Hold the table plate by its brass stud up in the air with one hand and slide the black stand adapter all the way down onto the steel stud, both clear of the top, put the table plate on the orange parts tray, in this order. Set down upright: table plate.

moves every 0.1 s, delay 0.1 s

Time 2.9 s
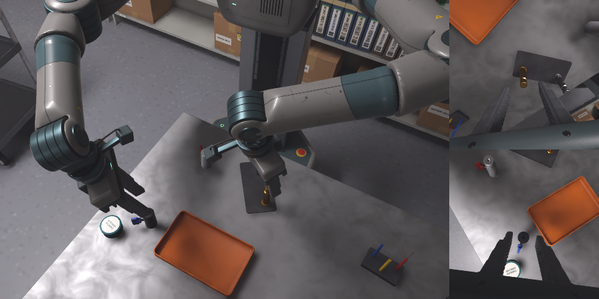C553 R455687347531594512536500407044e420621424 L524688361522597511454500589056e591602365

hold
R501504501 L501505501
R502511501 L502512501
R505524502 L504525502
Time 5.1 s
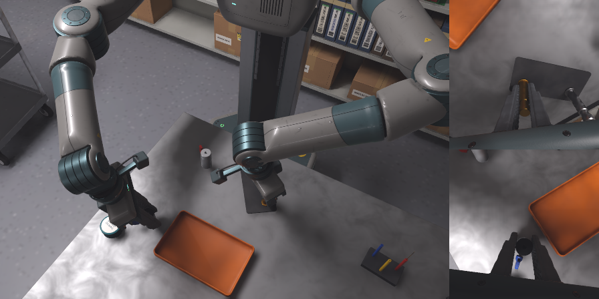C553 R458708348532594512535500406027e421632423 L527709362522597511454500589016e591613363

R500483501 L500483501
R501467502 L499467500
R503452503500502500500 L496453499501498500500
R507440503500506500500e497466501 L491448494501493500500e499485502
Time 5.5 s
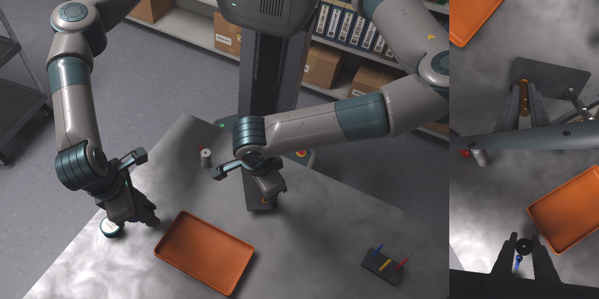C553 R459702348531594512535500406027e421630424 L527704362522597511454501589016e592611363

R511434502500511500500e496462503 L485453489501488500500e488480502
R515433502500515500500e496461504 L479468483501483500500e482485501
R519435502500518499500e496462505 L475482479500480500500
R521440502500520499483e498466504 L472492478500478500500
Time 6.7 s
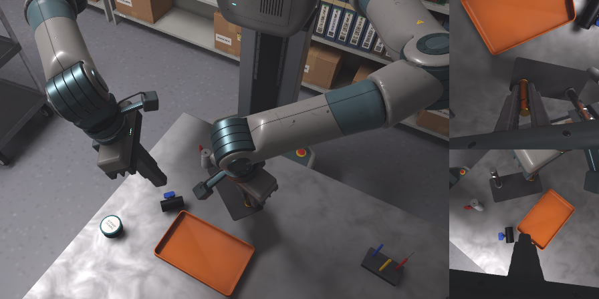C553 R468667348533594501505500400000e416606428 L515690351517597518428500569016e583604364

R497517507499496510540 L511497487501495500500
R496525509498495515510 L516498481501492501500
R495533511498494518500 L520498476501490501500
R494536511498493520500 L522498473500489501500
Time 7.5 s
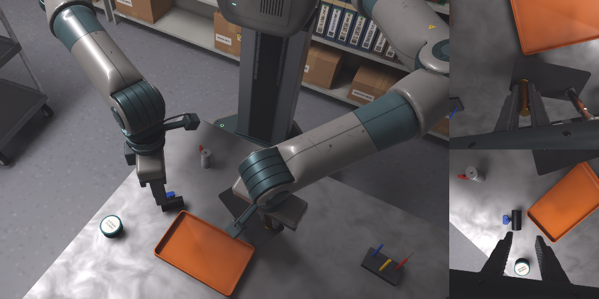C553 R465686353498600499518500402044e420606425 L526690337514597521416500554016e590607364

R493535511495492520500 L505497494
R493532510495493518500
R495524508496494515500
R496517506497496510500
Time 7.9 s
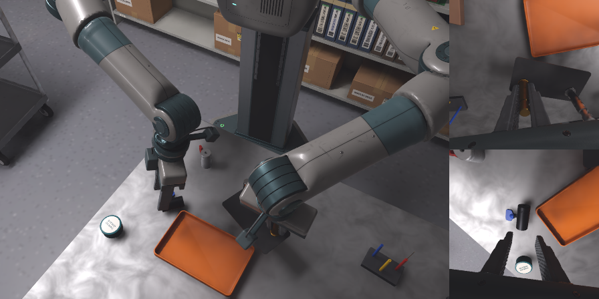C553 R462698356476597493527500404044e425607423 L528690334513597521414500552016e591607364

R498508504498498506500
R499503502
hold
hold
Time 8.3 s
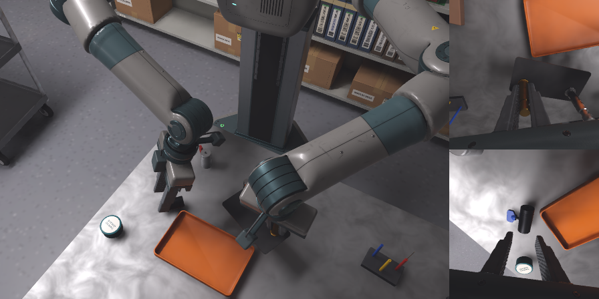C553 R462701356469595490529500404044e427607421 L528690334513597521414500552016e591607364

hold
R500499502
hold
hold
L499496502
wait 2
R498506501e503504498 L499497502
R497514501
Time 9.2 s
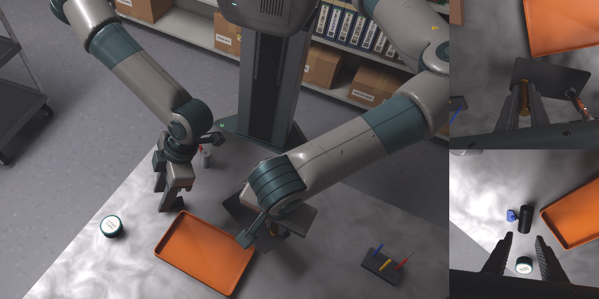C553 R462701356469595490529500404044e428607421 L528689334513597521414500552016e591607364

R495521501
R495523501
R496520501500500500500
R497515501
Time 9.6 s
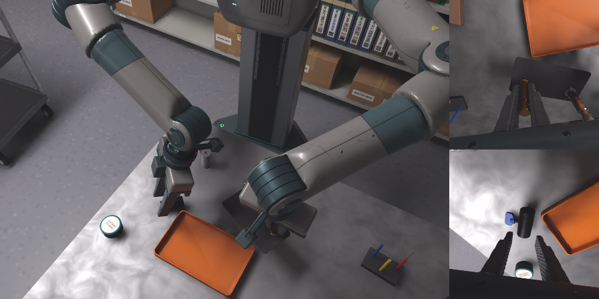C553 R461707356469595490529500404044e428610421 L528689334513597521414500552016e591607364

R498508501
hold
hold
hold
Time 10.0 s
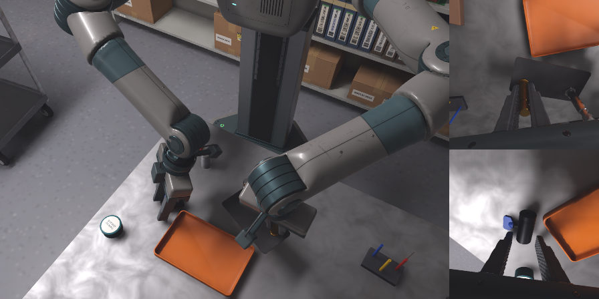C553 R460711356469595490529500404044e428613420 L528689335513597521414500552016e591607364

R500499501500500500460
R500499501500500500460
R500499501500500500473
hold
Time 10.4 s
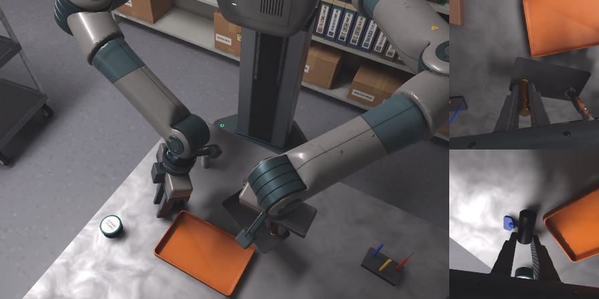C553 R460711356469594491529500404027e428613420 L528689335513597521414500552016e591607364

R500498502
R499492502 L498497502501499500500
R500482502 L497497502
R500465501500500499500 L494497502501497500500
R501449501501501497500 L492497502500497501500
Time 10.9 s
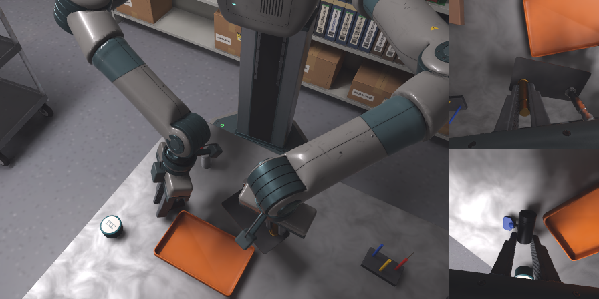C553 R460710356469594490529500404027e428612420 L527689334513597522414500551016e591607364

R504437501502503492500 L491497503500496501500
R508432501504504487500 L490497503500496501500e489500499
R511431500505506482500 L489497503500495501500
R512433499506506479500 L489497502500495501500
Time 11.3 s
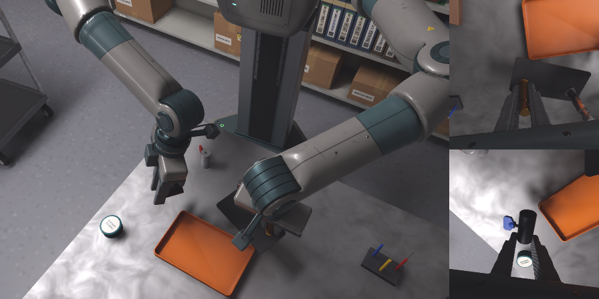C553 R461692356475597493527500404027e425603424 L525689335512597522412500548016e589607364

R513444499505507478500 L489497502500496500500
R514457499505507477500 L490497502501496500500
R515475499504507477500 L489497502501496500500
R514487498504507477500 L489498502501495501500
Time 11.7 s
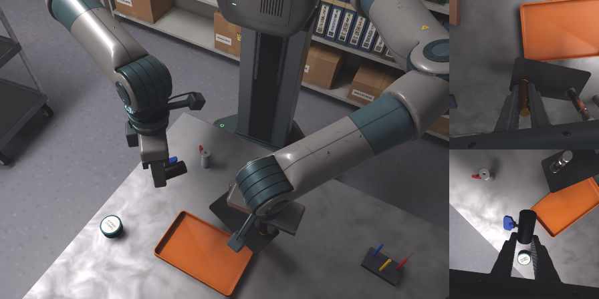C553 R466672355499600500520500402027e420598427 L521689335511597522410500543016e586607364

R514494498503507477500 L489498502500495501500
R514496497503507477500 L489497503500495501500
R514497498502507476500 L490497503500496501500
R514497497502507476500 L490497503500496501500
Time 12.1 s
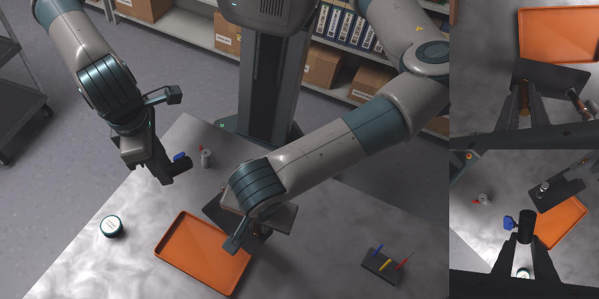C553 R471669354525597503512500401027e416605428 L518689335510597523407500538016e583607363

R514496497501507476500 L490497502501496501500
R514495497501507476500e486529507 L489497502501495501500
R514495496500507476500 L489497502501495500500
R513495496500507476500 L490497502500496500500
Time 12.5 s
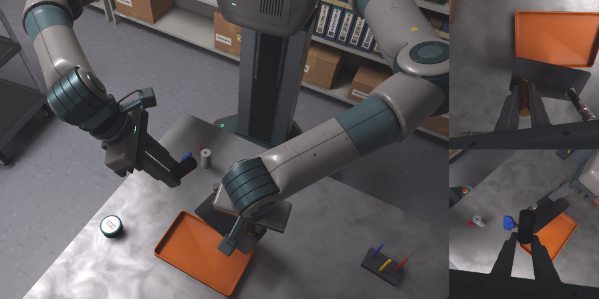C553 R475668352550586502504500400027e410614430 L514689335508597524406500533016e581608363

R513494496499507477500 L490497502500496500500
R512494496499507477500 L490497502500496501500
R513494496499507476500 L490497502500495501500
R512494495498507476500 L490497502500495501500
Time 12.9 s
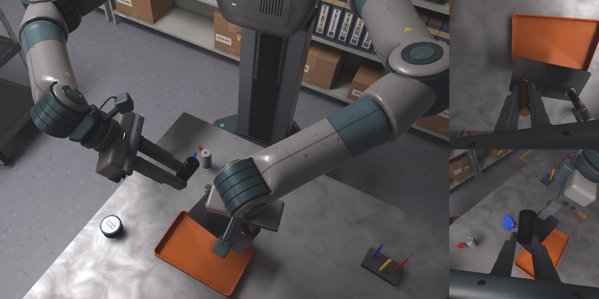C553 R480667350571570497496500400027e405624434 L511689335508597524404500528016e578608363

R512496495498507476500 L490497502500496501500
R511498495497507477500 L489497503500496501500
R510504496497507479500 L490497503500496501500
R508508497497506482500 L492497502
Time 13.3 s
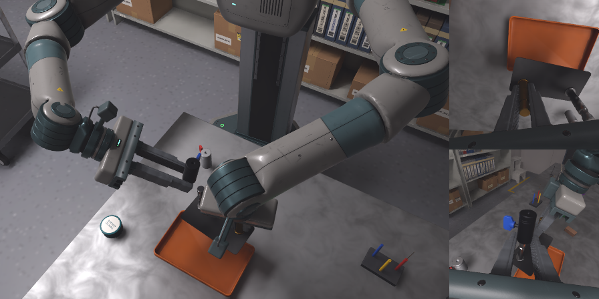C553 R484666348587549490488500401027e402637437 L508689336506597524403500523016e576608363

R506509499498504488500 L495497501500498501500
R503507500499502493500
hold
R501501501
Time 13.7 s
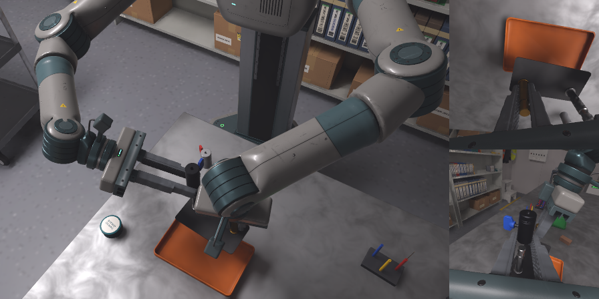C553 R486669347593533484483500401027e401648441 L505689336505597524402500520016e574608363

hold
hold
hold
hold
hold
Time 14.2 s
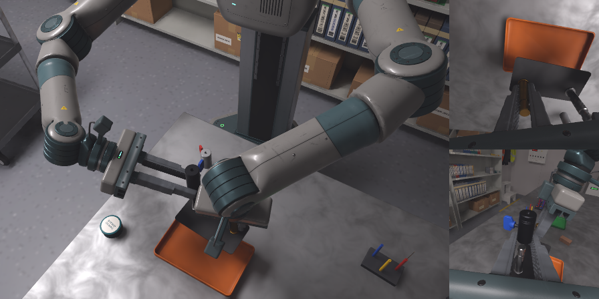C553 R486669347593533484483500402027e402649441 L505689336505597524402500520016e574608363

hold
L501498502
hold
hold
L501497501
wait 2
R501500502
R501502503
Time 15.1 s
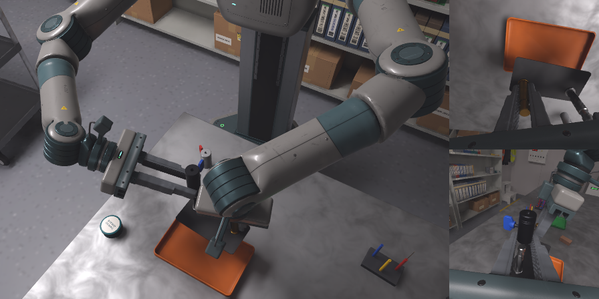C553 R486669347593533484483500402027e402649441 L506689336505597524402500520016e575608363

R501504504501500500500
R501505504
R501506503
R501506502
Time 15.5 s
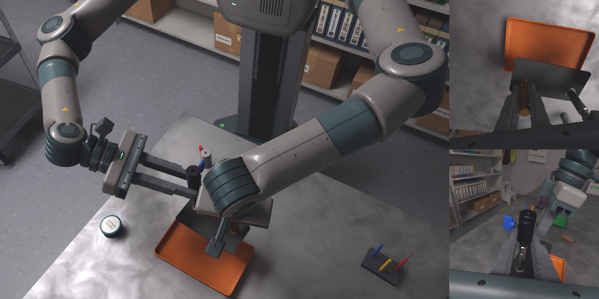C553 R486671347593533484483501402027e402650441 L506689336505597524402500520016e575608363

R500506501
R500506501
R500506502
R501506502
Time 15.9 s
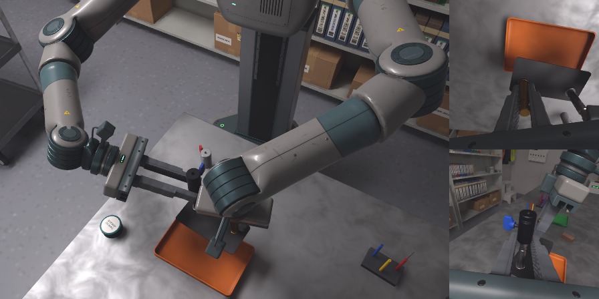C553 R486674347593533484483501402027e402651441 L506689336505597524402500520016e575608363

R501506502
R500506501
R500507502
R500508502
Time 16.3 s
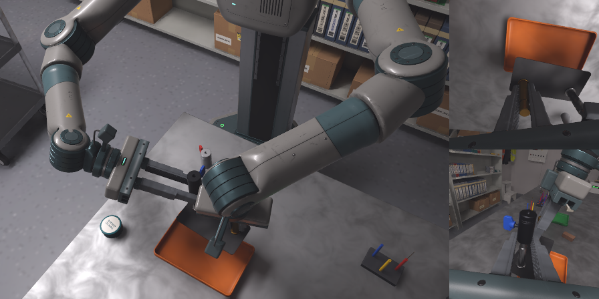C553 R486676347593532484483501402027e403653441 L506690336506597524402501520016e574608363

R500506502 L500497501501499501500
R500506502
R500506502
R500506502
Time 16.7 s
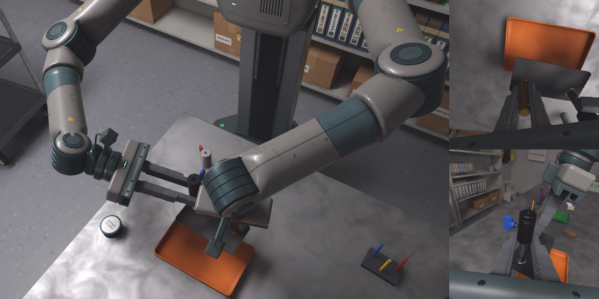C553 R486679347593533484482501402027e403654441 L506690336505597524402500520016e574608363

R501506502
R501506502
R501506502
R500506502
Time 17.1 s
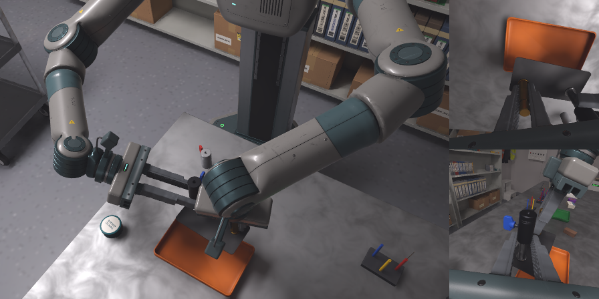C553 R486681347593533484482502402027e404655441 L506690336506597524402500520016e574609363

R500506502
R500507502
R500507502
R500507502e504501497
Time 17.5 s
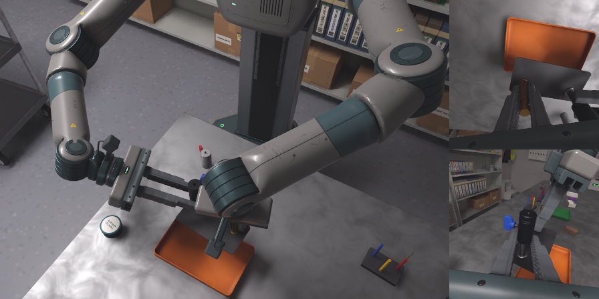C553 R486683347593533484483502402027e404657441 L506690336506597524402501520016e574609363

R500506502
R500506502
R500507502
R500507502
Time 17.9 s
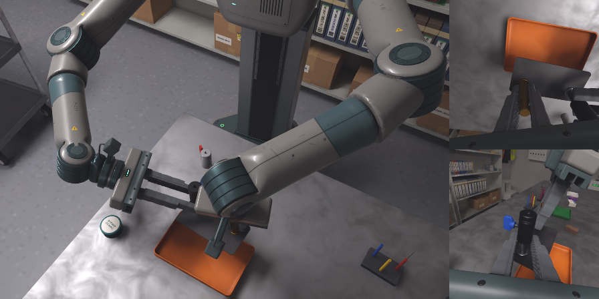C553 R486685347593532484483501402027e405657441 L506690336506597524402502520016e574608363

R500498502500500500500 L500497501500500501500
R500497502500500501500
R500496502 L500496502
hold
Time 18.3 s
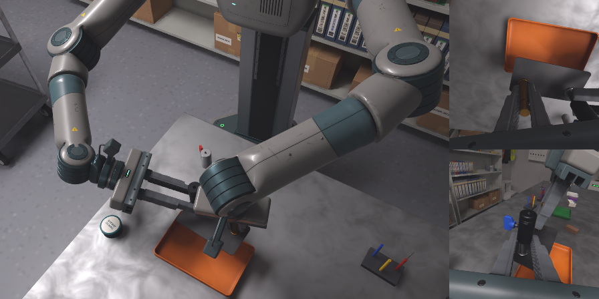C553 R486686347593532484483501402027e405658442 L506690336507597523402502520016e573608363

hold
hold
R499498502500500500519
hold
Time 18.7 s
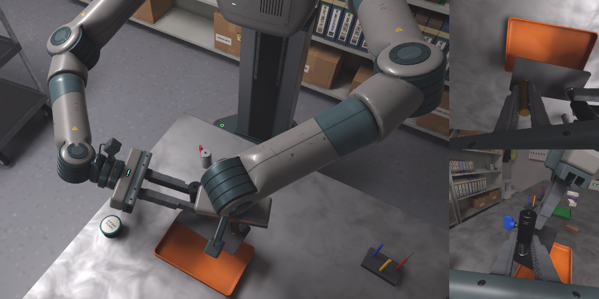C553 R486686347593532484483501401027e405657441 L506690336507597523402502520016e574608363

hold
hold
R500499501
R495499502
R488499504
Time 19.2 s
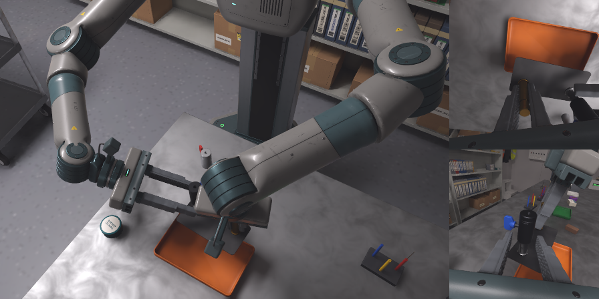C553 R486685347593532484483501401046e404657442 L506690336507597523402502520016e574608363

R475498507 L500497501
R465497510 L498497499501499501500
R459492513 L494499492501498502500
R459487516 L489503486502496502500
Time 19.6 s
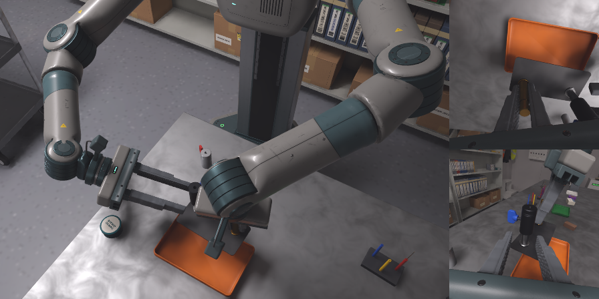C553 R478685349593532484483501402046e402657444 L506690335507597524402502520016e574609363

R462477519 L487511481501495502500
R466470521 L488520482501494502500
R471467521 L492526487
R477471519 L497528494
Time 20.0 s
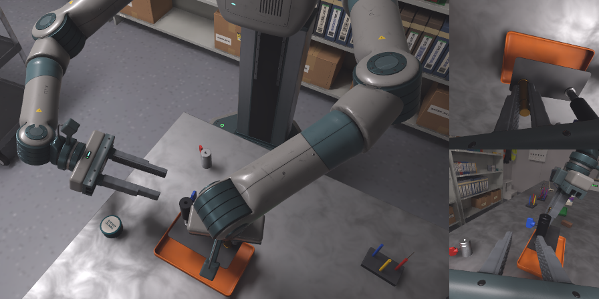C553 R465678355593532484482501402046e394654450 L502695329504597526401500514016e567613364

R485480514 L500523499
R492487509 L501516501
L500507501
hold
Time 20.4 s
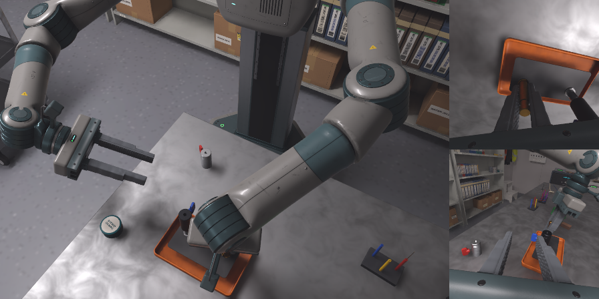C553 R459672359593533484483501402046e389650455 L501703328503597525401500513016e565619364

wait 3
R501499501
hold
L501500501
L501502501
L502504502
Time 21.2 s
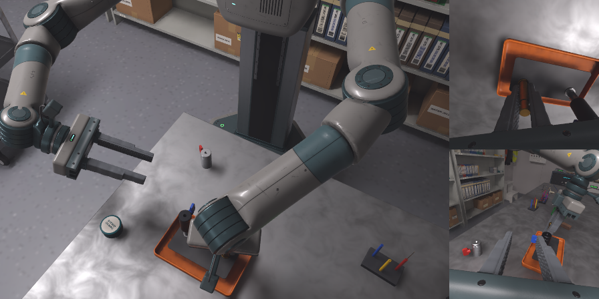C553 R459672359593532484483501401046e389650455 L501704328503597525401500513016e564620364

L501504502
L501504502
L501505501500500502500
L501505501
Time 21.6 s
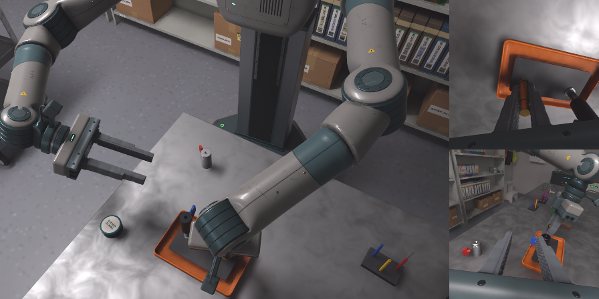C553 R459672359593532484483501401046e389650455 L501706328503597525401500513016e564621363

L501505501
L501504502500500501500
L500503502
L501497501
